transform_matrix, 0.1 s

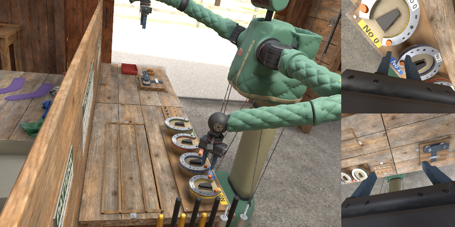R 756 -269 1370, 0 0 -100, 0 -100 0, 110. L 524 642 966, 0 1 -100, 69 -73 0, 32. Base. Camera 976 1531 1664, -24 -86 -44, -97 19 15
right matrix: 1.000 0.000 -0.003 0.756 0.000 -1.000 -0.002 -0.269 -0.003 0.002 -1.000 1.370; gripper: 0.110
left matrix: 0.727 0.687 0.002 0.524 0.687 -0.727 0.008 0.642 0.007 -0.004 -1.000 0.966; gripper: 0.032
base: 0.000 0.000 0.000

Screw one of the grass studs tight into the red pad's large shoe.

right matrix: 1.000 0.000 -0.003 0.756 0.000 -1.000 -0.002 -0.268 -0.003 0.002 -1.000 1.370
left matrix: 0.620 0.785 0.001 0.529 0.785 -0.620 -0.002 0.577 -0.001 0.002 -1.000 0.966
